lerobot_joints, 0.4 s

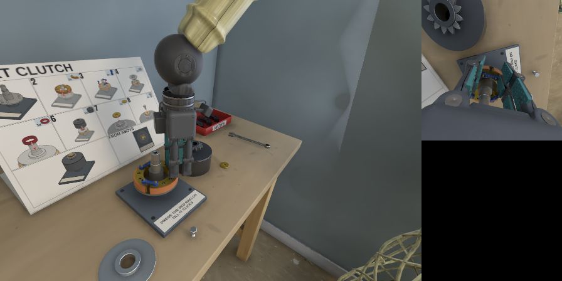R joints 132 15 5 96 -23 -38 0, 785 -305 85, 0 0 -100, -19 98 0, 36. Torso joints 669. Camera 804 76 375, -20 -84 -50, -98 18 10
{"j1.pos": 131.9, "j2.pos": 14.6, "j3.pos": 5.2, "j4.pos": 96.2, "j5.pos": -23.1, "j6.pos": -37.9, "j7.pos": 0.2, "grip.pos": 33, "t1.pos": 669.3}

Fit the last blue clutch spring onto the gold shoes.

{"j1.pos": 131.9, "j2.pos": 14.6, "j3.pos": 5.3, "j4.pos": 96.3, "j5.pos": -23.1, "j6.pos": -37.9, "j7.pos": 0.2, "grip.pos": 46, "t1.pos": 669.4}
